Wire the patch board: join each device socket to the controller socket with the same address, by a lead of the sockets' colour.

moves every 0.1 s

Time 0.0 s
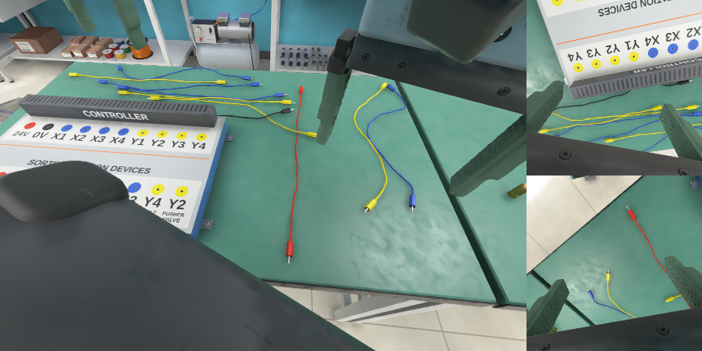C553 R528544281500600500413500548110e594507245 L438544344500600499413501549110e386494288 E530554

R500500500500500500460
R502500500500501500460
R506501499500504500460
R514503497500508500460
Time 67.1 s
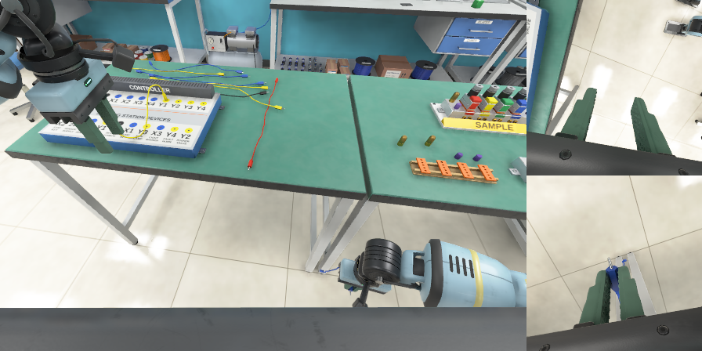C551 R561678287500600500403500526011e624593254 L429576324500600500501500400041e377553276 E500551

L499498500
hold
L500499500
hold
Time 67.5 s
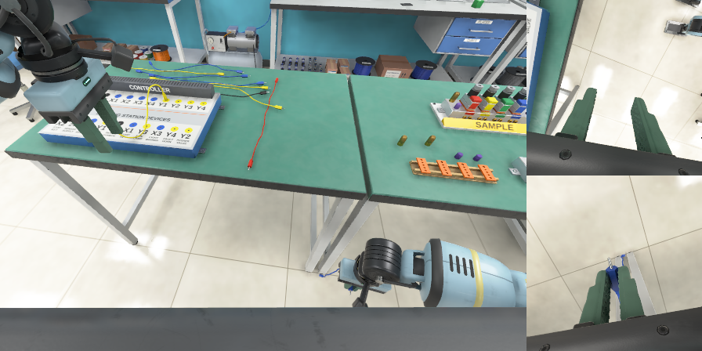C551 R561677287500600500403500525011e624593254 L429576324500600500501500400041e377553276 E500551

hold
hold
hold
hold
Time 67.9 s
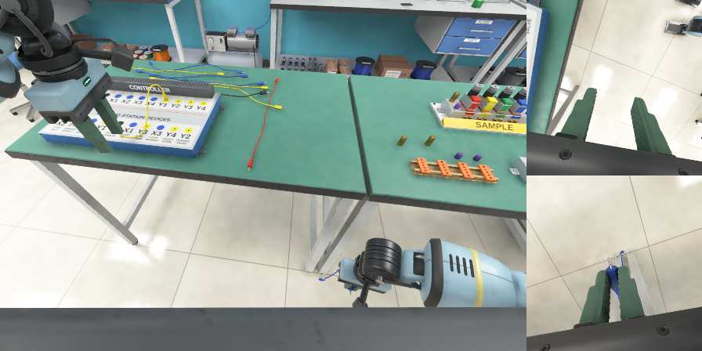C551 R561677287500600500403500525011e624593254 L429576324500600500501500400041e377553276 E500551

hold
hold
hold
hold
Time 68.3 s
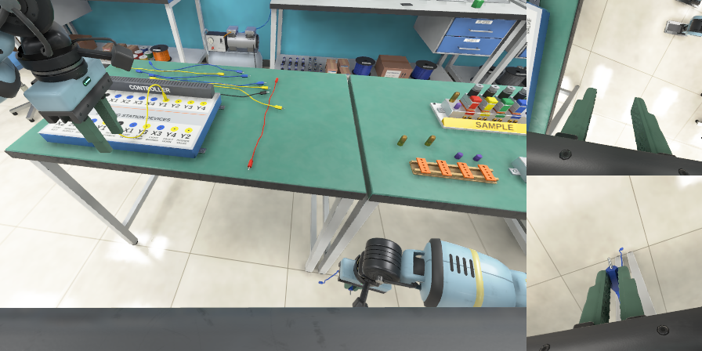C551 R561677287500600500403500525011e624593254 L429576324500600500501500400041e377553276 E500551

hold
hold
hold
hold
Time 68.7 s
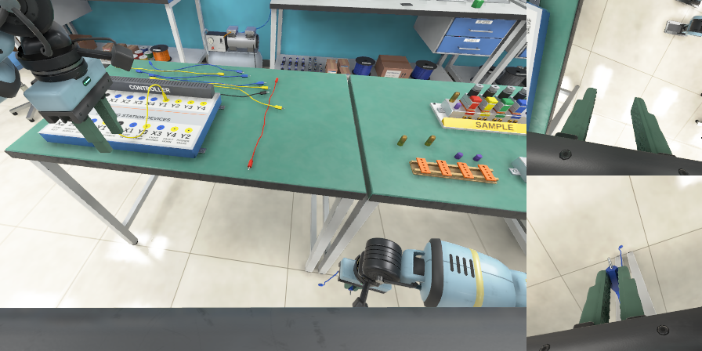C551 R561677287500600500403500525011e624593254 L429576324500600500501500400041e377553276 E500551

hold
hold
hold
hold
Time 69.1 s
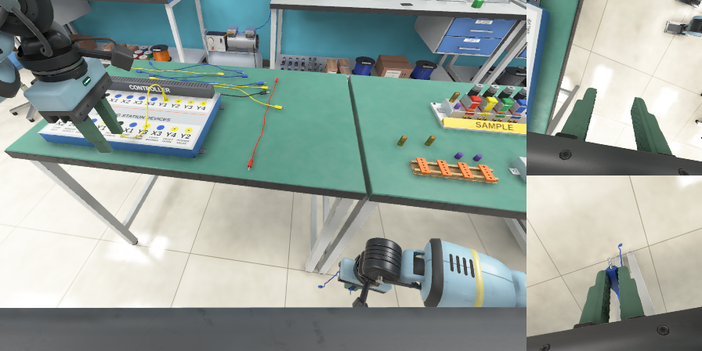C551 R561677287500600500403500525011e624593254 L429576324500600500501500400041e377553276 E500551

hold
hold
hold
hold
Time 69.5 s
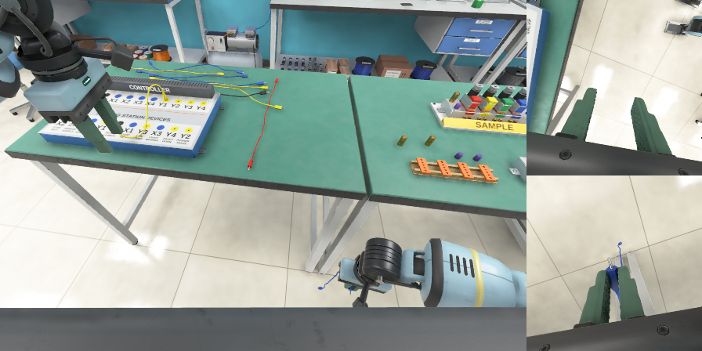C551 R561677287500600500403500525011e624593254 L429576324500600500501500400041e377553276 E500551

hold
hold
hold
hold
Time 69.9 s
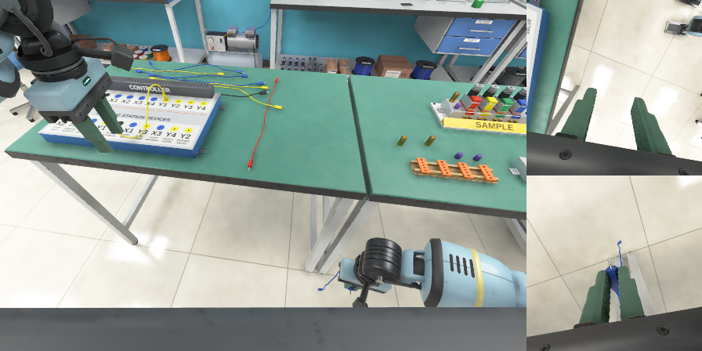C551 R561677287500600500403500525011e624593254 L429576324500600500501500400041e377553276 E500551

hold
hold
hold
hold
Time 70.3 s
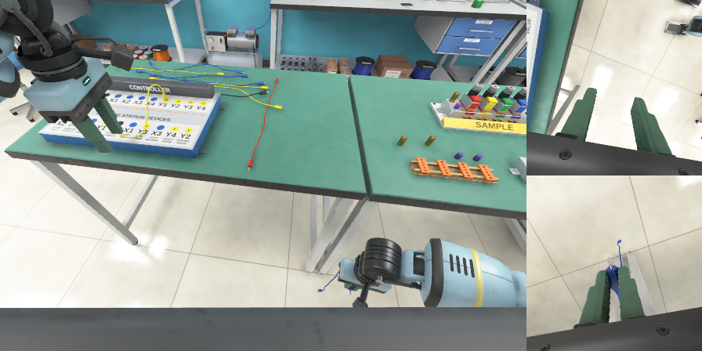C551 R561677287500600500403500525011e624593254 L429576324500600500501500400041e377553276 E500551

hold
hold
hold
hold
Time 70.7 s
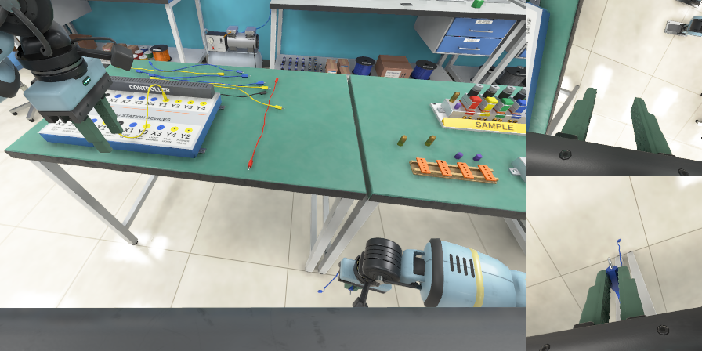C551 R561677287500600500403500525011e624593254 L429576324500600500501500400041e377553276 E500551

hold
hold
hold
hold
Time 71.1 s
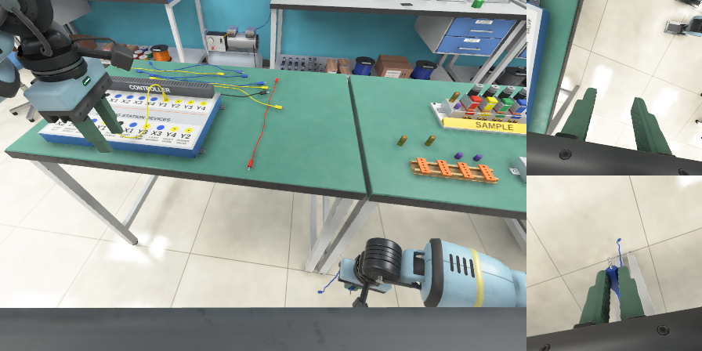C551 R561677287500600500403500525011e624593254 L429576324500600500501500400041e377553276 E500551

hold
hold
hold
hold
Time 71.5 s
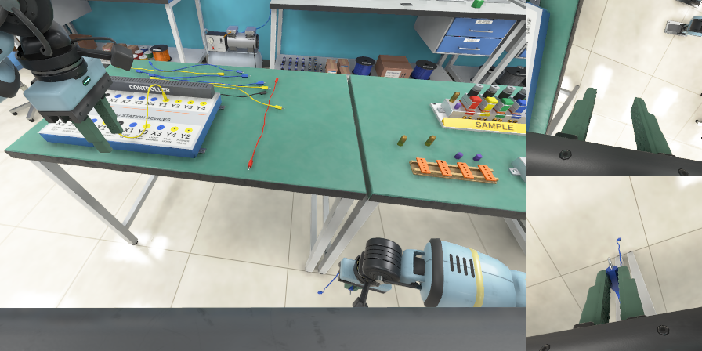C551 R561677287500600500403500525011e624593254 L429576324500600500501500400041e377553276 E500551

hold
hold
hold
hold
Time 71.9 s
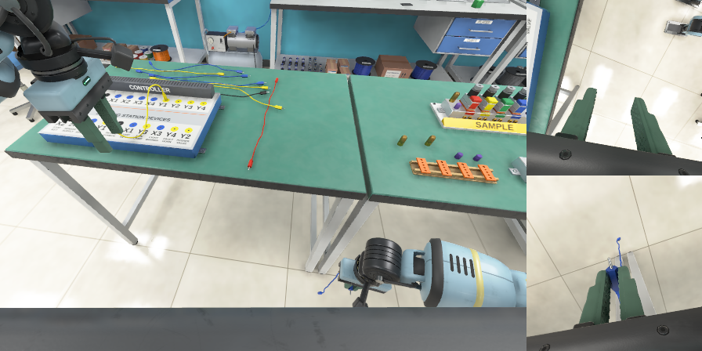C551 R561677287500600500403500525011e624593254 L429576324500600500501500400041e377553276 E500551

R500493500501499501500
R500484501501498502500
R500471501502496504500
R499460501502495505500
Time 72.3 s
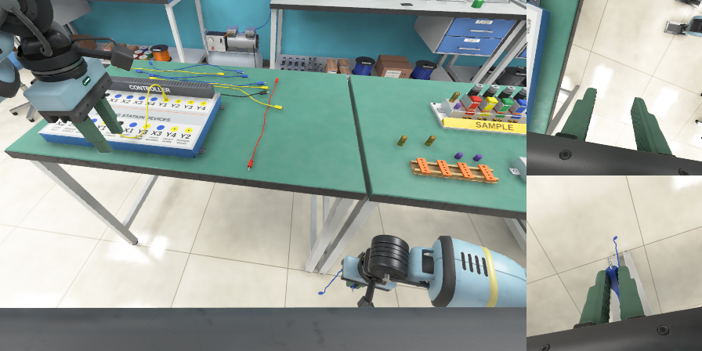C551 R561670287497600502403497522011e627589253 L429576324500600500501500400041e377552276 E500551

R499453502503494506500
R499450502503494506500
R499449502503494507500
R499450502502493507500
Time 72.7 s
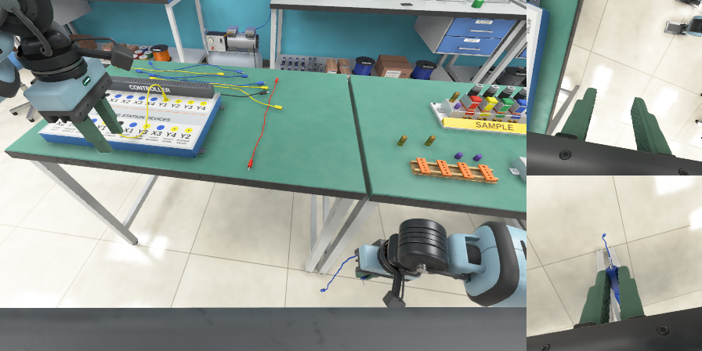C551 R561649288487599506402487513011e635577250 L429576324500600500501500400041e377553276 E500551

R499450502502493506500
R500450502503494506500
R500450502503494507500
R499449502503493507500
